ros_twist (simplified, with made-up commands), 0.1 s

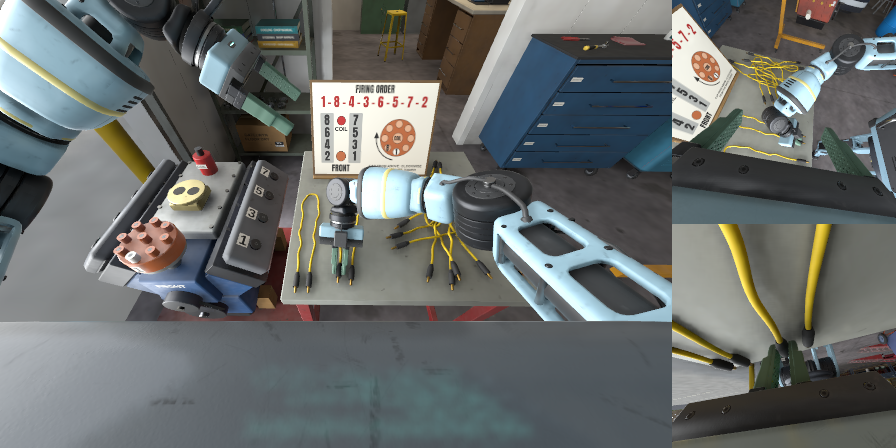R 392 -9 863, -63 6 -77, -11 -99 1, 14. L 511 81 1236, 1 -77 -64, -100 0 -1, 110. Base. Head 0 52. Camera 115 0 1416, 62 0 -79, 0 -100 0

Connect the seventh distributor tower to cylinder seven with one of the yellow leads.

right_twist: {linear: {x: 0.010, y: -0.024, z: 0.157}, angular: {x: 0.00, y: -0.14, z: 0.13}}
right_gripper: {position: 0.000}
left_twist: {linear: {x: 0.000, y: 0.000, z: 0.000}, angular: {x: 0.00, y: 0.00, z: 0.00}}
left_gripper: {position: 0.110}
cmd_vel: {linear: {x: 0.000, y: 0.000}, angular: {z: 0.00}}
head: {pan: 0.00, tilt: 0.00}
